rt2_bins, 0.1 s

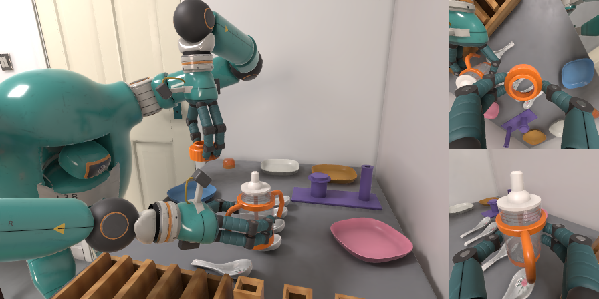R 592 139 118, 32 91 -26, 95 -33 1, 55, tips 0 -39 145, 12 33 146, -12 33 146. L 454 150 225, 1 0 -100, -96 28 -1, 51, tips 0 34 145, 12 -35 146, -12 -34 146. Base. Camera 856 -184 368, -69 67 -28, 71 70 -5

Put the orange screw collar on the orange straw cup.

0 128 128 128 128 128 128 174 128 128 128 128 128 128 128 128 128 147 127 131 128 128 128 181 128 128 128 128 128 128 128 128 128 128 128 128
